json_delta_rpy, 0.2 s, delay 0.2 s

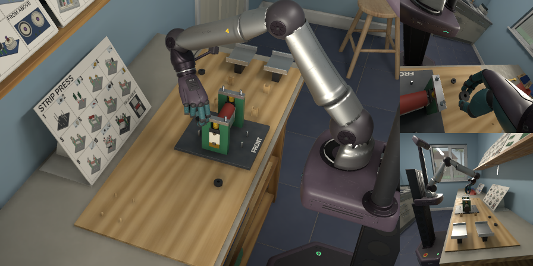R 495 28 184, -2 1 -100, -71 70 2, 20, tips 16 31 124, 24 66 125, 6 65 125, -10 43 56, -22 42 51. Base. Camera 15 1202 1237, 28 -70 -66, -93 -38 0

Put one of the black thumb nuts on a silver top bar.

{"arm": {"position": {"x": -0.5, "y": -6.4, "z": -8.6}, "grip": 0.05, "thumb": {"thumb_x": -0.1, "thumb_y": -1.2, "thumb_z": 0.2}, "index": {"index_x": 0.2, "index_y": 1.3, "index_z": -0.1}}}
